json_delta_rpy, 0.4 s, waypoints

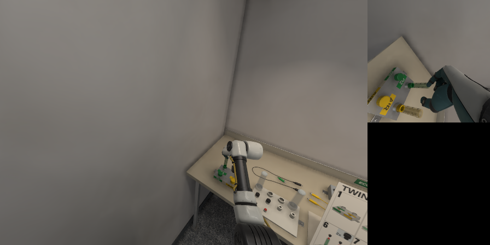R 682 -174 161, 37 -29 -88, 62 78 0, 16, tips 15 25 125, 15 69 126, 6 43 74, -10 40 66, -21 39 60. Base. Camera 84 10 719, 86 12 -49, 14 -99 0

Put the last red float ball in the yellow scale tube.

{"arm": {"position": {"x": -129.7, "y": -85.7, "z": -48.4}, "rotation": {"roll": 0.0, "pitch": 0.6, "yaw": -4.4}, "grip": 0.16, "thumb": {"thumb_x": -0.1, "thumb_y": 0.1, "thumb_z": 0.0}, "index": {"index_x": -0.3, "index_y": -0.1, "index_z": 0.2}, "middle": {"middle_x": -0.1, "middle_y": -0.3, "middle_z": -0.1}, "ring": {"ring_x": 0.0, "ring_y": 0.3, "ring_z": -0.6}, "little": {"little_x": -0.2, "little_y": 0.4, "little_z": -0.5}}, "base": {"forward": 0.0, "left": -0.1, "turn_left": 0.0}}
